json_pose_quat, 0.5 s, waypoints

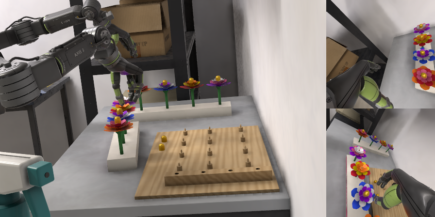R 379 -402 173, 1 0 -100, 97 23 1, 29, tips 15 25 125, 24 69 126, 6 69 126, -10 40 65, -22 40 58. L 645 37 236, 0 0 -100, -100 0 0, 96, tips 15 12 123, 21 -106 124, 4 -106 125, -13 -107 122, -28 -104 102. Base. Camera -356 -1619 482, 56 79 -24, 80 -59 -10
{"right": {"position": [0.379, -0.402, 0.173], "rotation": [0.003, 0.619, 0.785, 0.001], "gripper": 0.029, "thumb": [0.015, 0.025, 0.125], "index": [0.024, 0.069, 0.126], "middle": [0.006, 0.069, 0.126], "ring": [-0.010, 0.040, 0.065], "little": [-0.022, 0.040, 0.058]}, "left": {"position": [0.645, 0.037, 0.236], "rotation": [0.000, -0.707, 0.707, 0.001], "gripper": 0.096, "thumb": [0.015, 0.012, 0.123], "index": [0.021, -0.106, 0.124], "middle": [0.004, -0.106, 0.125], "ring": [-0.013, -0.107, 0.122], "little": [-0.028, -0.104, 0.102]}, "base": [0.000, 0.000, 0.000]}

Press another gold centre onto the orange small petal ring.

{"right": {"position": [0.440, -0.465, 0.062], "rotation": [0.005, 0.565, 0.825, -0.004], "ring": [-0.010, 0.040, 0.066], "little": [-0.021, 0.039, 0.059]}, "left": {"position": [0.646, 0.036, 0.235]}}
